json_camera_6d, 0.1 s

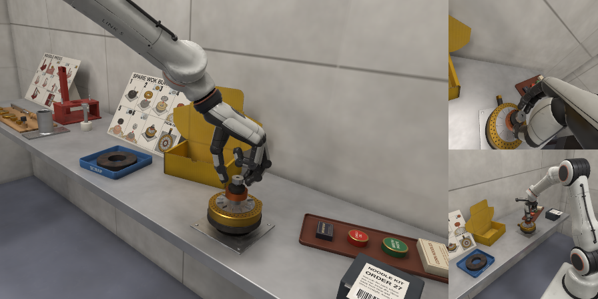R 30 64 785, -7 93 35, 99 2 13, 37, tips 21 37 176, 33 96 178, 9 96 178, -14 58 92, -31 56 83. Camera 1285, 7 -93 -36
{"arm": {"position": [0.030, 0.064, 0.785], "rotation": [-0.116, -0.358, 0.927, 0.991, 0.023, 0.132], "gripper": 0.037, "thumb": [0.021, 0.037, 0.176], "index": [0.033, 0.096, 0.178], "middle": [0.009, 0.096, 0.178], "ring": [-0.014, 0.058, 0.092], "little": [-0.031, 0.056, 0.083]}}

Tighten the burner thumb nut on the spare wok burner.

{"arm": {"position": [0.031, 0.064, 0.783], "rotation": [-0.244, -0.360, 0.900, 0.968, -0.031, 0.249], "gripper": 0.037, "thumb": [0.021, 0.037, 0.176], "index": [0.033, 0.096, 0.178], "middle": [0.009, 0.096, 0.178], "ring": [-0.014, 0.057, 0.094], "little": [-0.030, 0.056, 0.084]}}
